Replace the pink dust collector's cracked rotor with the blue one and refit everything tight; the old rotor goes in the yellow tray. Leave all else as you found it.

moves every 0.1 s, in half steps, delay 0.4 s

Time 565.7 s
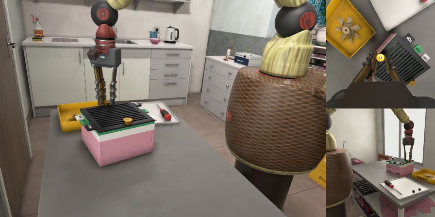C522 R455568445501600501597500477024e533429456

hold
R503500503500504500500
hold
R503496503500500500500
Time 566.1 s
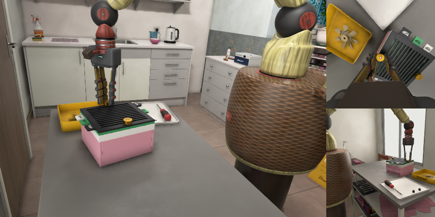C522 R455568445501600501591500458024e533429456

hold
hold
hold
hold
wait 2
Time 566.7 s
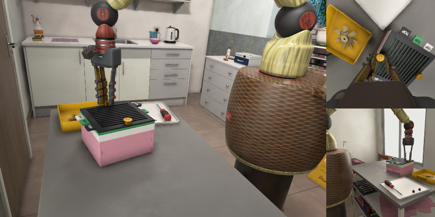C522 R455569445501600501591500458024e533429456

hold
R504496502500500500510
hold
R503498503500502500500
hold
R503498503500502500500
hold
R502496501
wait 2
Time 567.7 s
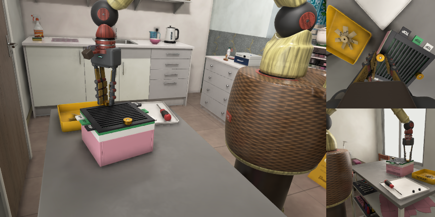C522 R456569445501600501590500457029e533429456

R501494503
R501478503
R503458503500496500540
R507436503500468500540
R512422507500438500540
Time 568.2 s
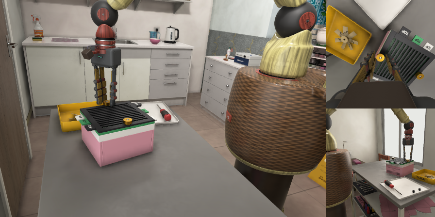C522 R455569445501600501590500457034e533429456

R524422516497422501540
R539430527498416499540
R557440541500410500540
R569444548500406500540
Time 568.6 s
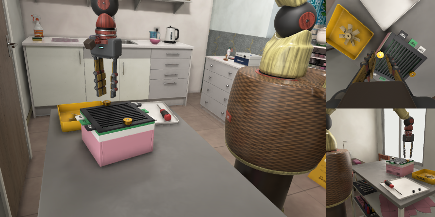C522 R456559445500600501596500472034e537424457

R576448551500408500540
R571452549501414498540
R558464539501432498540
R539474527501452498540
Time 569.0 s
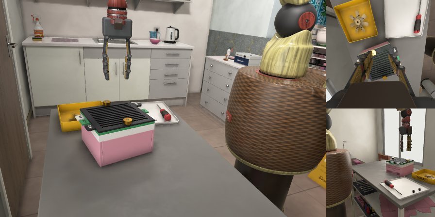C522 R465545452499600500593501536058e548413460

R520486515501474498540
R507494505501492498534
hold
hold
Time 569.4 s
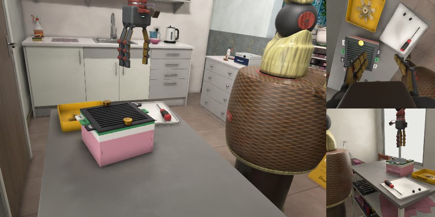C522 R479536461499600499559501581093e562403465

R503496503
hold
hold
hold
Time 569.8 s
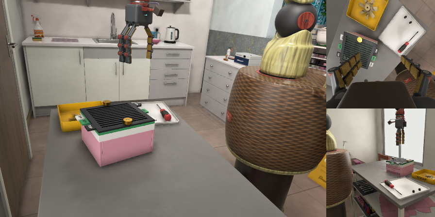C522 R480535462500600500553500585128e564402466

hold
hold
hold
hold
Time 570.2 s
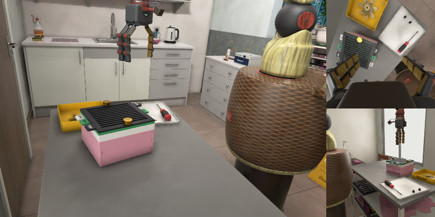C522 R480535462500600500553500585132e564402466

hold
hold
hold
hold
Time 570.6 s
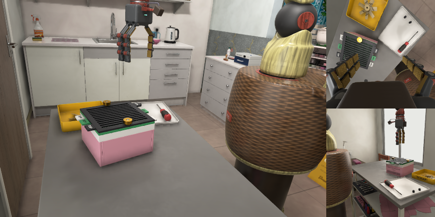C522 R480535462500600500553500585132e564402466

hold
hold
hold
hold
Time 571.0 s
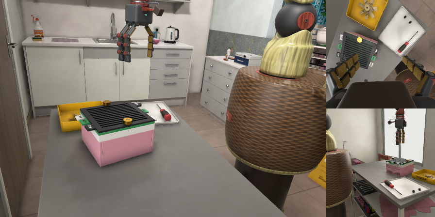C522 R480535462500600500553500585132e564402466

done
